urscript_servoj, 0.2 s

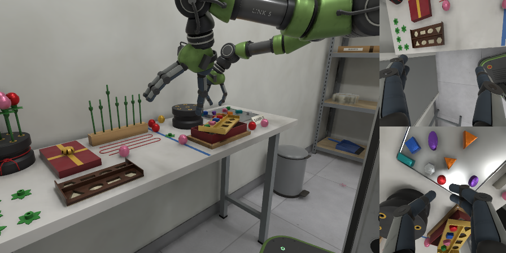R joints 1 6 75 21 -48 146, 544 -202 92, -4 -1 -100, -92 -40 4, 26, tips 0 -22 145, 12 20 146, -12 21 147. L joints 29 -14 116 20 -109 33, 390 351 211, 38 23 -90, -41 -83 -39, 126, tips 0 75 145, 12 -74 147, -12 -74 147. Torso joints 837. Base. Camera 63 819 334, 50 -81 -31, -85 -52 -1
servoj([0.0169, 0.0982, 1.3131, 0.3591, -0.8290, 2.5495]) # right
rq_move(203) # right
set_thumb([0.000, -0.022, 0.145]) # right
set_index([0.012, 0.020, 0.146]) # right
set_middle([-0.012, 0.021, 0.147]) # right
servoj([0.5012, -0.2484, 2.0222, 0.3542, -1.9081, 0.5741]) # left
rq_move(0) # left
set_thumb([0.000, 0.075, 0.145]) # left
set_index([0.012, -0.074, 0.147]) # left
set_middle([-0.012, -0.074, 0.147]) # left
set_torso([0.837])
set_base([0.000, 0.000, 0.0000])

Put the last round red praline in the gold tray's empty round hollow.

servoj([0.0052, 0.1292, 1.1726, 0.2873, -0.6814, 2.6760]) # right
